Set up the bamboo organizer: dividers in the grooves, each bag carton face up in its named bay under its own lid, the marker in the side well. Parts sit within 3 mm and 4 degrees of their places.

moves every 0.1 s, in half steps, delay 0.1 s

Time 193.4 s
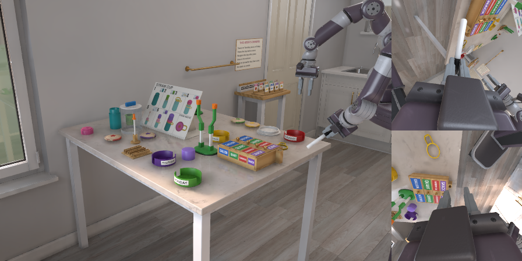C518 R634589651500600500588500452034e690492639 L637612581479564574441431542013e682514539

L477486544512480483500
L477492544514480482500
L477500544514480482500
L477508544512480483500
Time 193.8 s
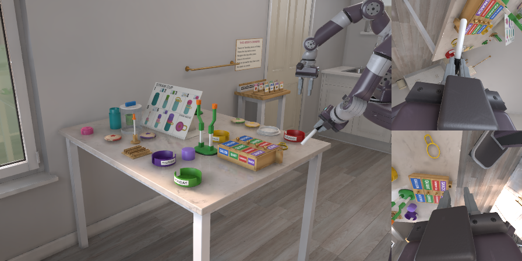C518 R634589651500600500588500452034e690492639 L630610593476559577425438524013e679516547

L477514544512482483500
L478518543514482482500
L478518543514482482500
L476518542512482483500
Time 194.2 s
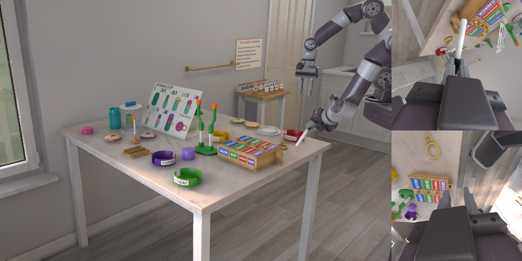C518 R634589651500600500588500452034e690492639 L625613603473555579415448507013e675522552

L476518542512482483500
L478518543513482481500
L480518543513484481500
L478518542514484482500
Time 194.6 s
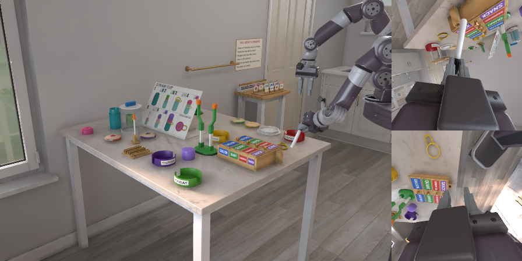C518 R634589651500600500588500452034e690492639 L620617612471552580409459493013e672527557

L478518542514484482500
L478518542514484482500
L478516542514484482500
L478518542515484480500
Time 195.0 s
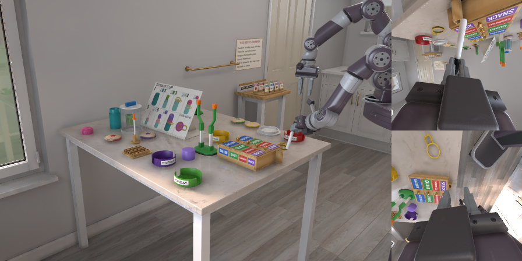C518 R634589651500600500588500452034e690492639 L613621623468547582406476477013e669537564

L478518542516484482500
L478518542514486482500
L480516536512486483500
L482514533513488485500
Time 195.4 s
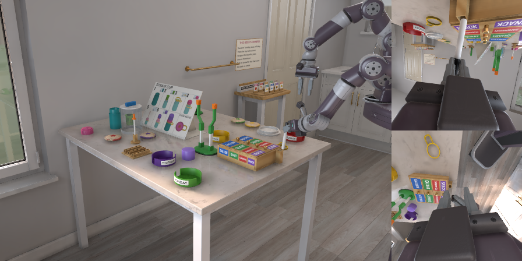C518 R634589651500600500588500452034e690492639 L608625632466543584406493466013e667545569

L488508521508492489500
L495504509505496496500
L499500503502498499500
hold
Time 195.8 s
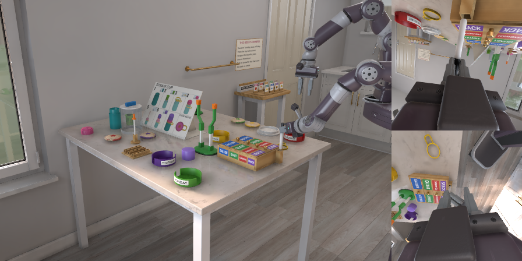C518 R634589651500600500588500452034e690492639 L606627636465541584408499462013e666549571

hold
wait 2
L503498496
L505498496
hold
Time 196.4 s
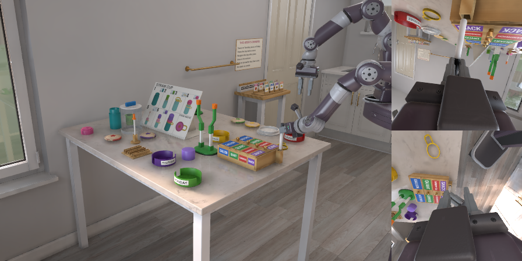C518 R634589651500600500588500452034e690492639 L606627636465541584408499462013e666549571

L503498496
hold
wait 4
L500498500499500498500
L496502502497500499500
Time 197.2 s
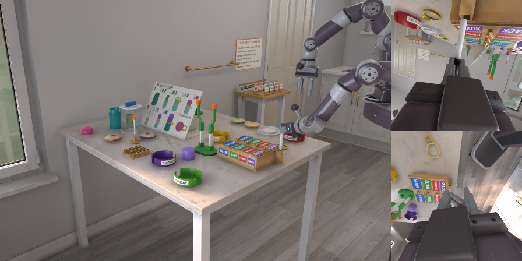C518 R634589651500600500588500452034e690492639 L606627635465541584408500462013e666549571

L496504502496500500500
L500506500
L502508499
L504510498
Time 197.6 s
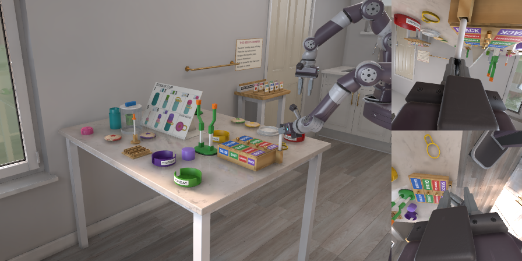C518 R634589651500600500588500452034e690492639 L605629636465543583408499462013e666551572

L504510498
hold
hold
hold
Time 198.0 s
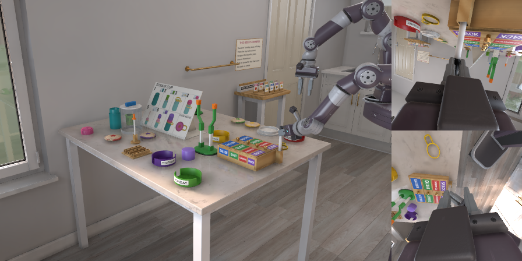C518 R634589651500600500588500452034e690492639 L605630636465543583408499462013e666552572

Re505512497 L504508498
L504520498
L504534498
L501540497
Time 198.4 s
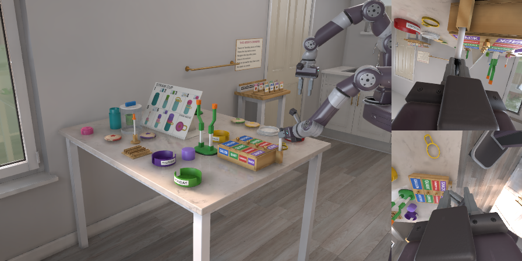C518 R634588651500600500588500452034e691494639 L605635636465543583408499462013e666556572

L501540497
L502530499
L504520498
L504512498499498498500
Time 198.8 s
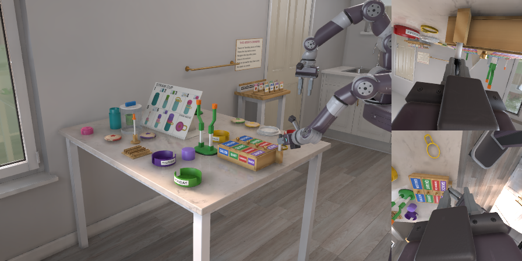C518 R634589651500600500588500452034e691494639 L605641636465543583408499462013e665562572

L502504499
hold
hold
L502498499500500500515
hold
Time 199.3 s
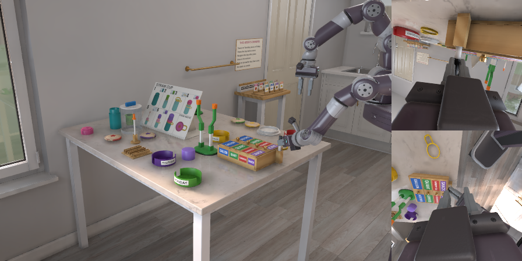C518 R634589651500600500588500452034e691494639 L605643636465543583408500461015e665564572

hold
hold
L504492498
L504480498
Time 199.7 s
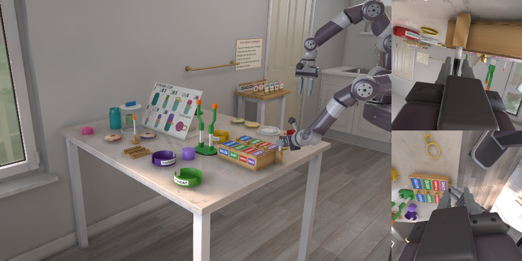C518 R634589651500600500588500452034e691494639 L605643636465543583408500461028e665564572

L503462496500500500532
L505440496
L508424485
L516418468
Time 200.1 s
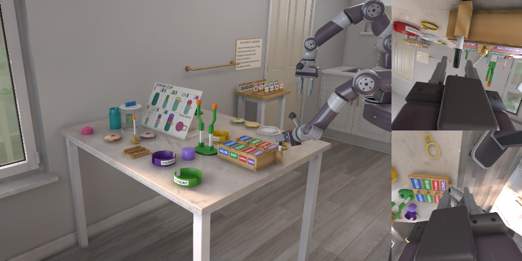C518 R634589651500600500588500452034e691494639 L605635635465543583408500461060e666556572

L521424455
L521434450
L521446455
L517460465500502500500
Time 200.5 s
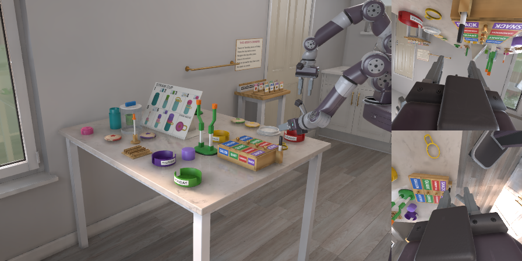C518 R634589651500600500588500452034e691494639 L609619627465543583408500461060e669539566

L513470476
L508482485
L505492491
hold
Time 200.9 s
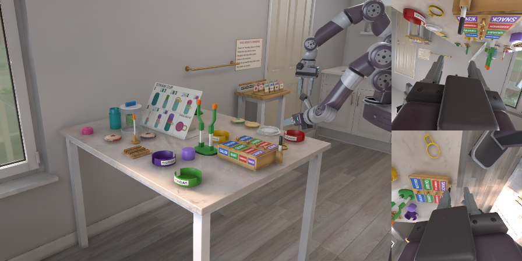C518 R634589651500600500588500452034e691494639 L611613621465544583408500462060e671532562

hold
hold
hold
hold
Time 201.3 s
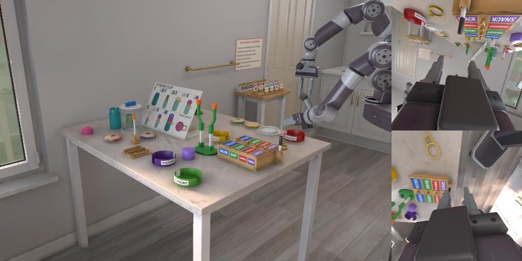C518 R634589651500600500588500452034e691494639 L611613621465544583408500462060e671532562

hold
hold
hold
hold
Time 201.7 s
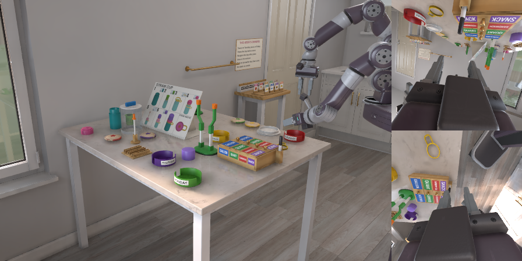C518 R634589651500600500588500452034e691494639 L611613621465544583408500462060e671532562

done
